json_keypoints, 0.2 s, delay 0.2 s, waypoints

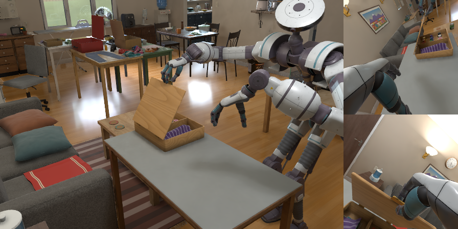R 738 -366 359, 45 2 -89, 88 17 45, 13, tips 21 41 153, 30 74 154, 6 75 155. L 678 208 304, 1 1 -100, -78 63 0, 112, tips 21 8 153, 30 -124 155, 6 -124 154. Base. Camera 1440 1294 915, -36 -84 -40, -91 41 -3
{"right": {"points": [683.5, -367.9, 466.0, 723.4, -368.9, 351.7, 752.1, -363.2, 366.3], "thumb": [21.0, 41.3, 153.2], "index": [29.8, 74.1, 154.4], "middle": [6.0, 74.6, 155.0]}, "left": {"points": [676.4, 206.9, 423.8, 626.7, 249.7, 303.5, 729.3, 166.3, 304.1], "thumb": [20.9, 8.5, 153.2], "index": [29.9, -124.1, 154.7], "middle": [5.8, -124.1, 154.4]}, "base": [0.0, 0.0, 0.000]}

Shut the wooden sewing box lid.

{"right": {"points": [633.1, -377.9, 428.7, 679.3, -378.0, 316.7, 707.7, -372.3, 333.3], "thumb": [20.9, 41.1, 153.2], "index": [29.8, 75.2, 154.4], "middle": [6.0, 74.5, 155.0]}, "left": {"points": [677.0, 206.6, 423.7, 627.4, 249.8, 303.5, 729.4, 165.8, 304.0], "thumb": [21.0, 8.4, 153.2], "index": [29.8, -123.7, 154.7], "middle": [5.8, -124.4, 154.4]}, "base": [0.0, 0.1, 0.001]}
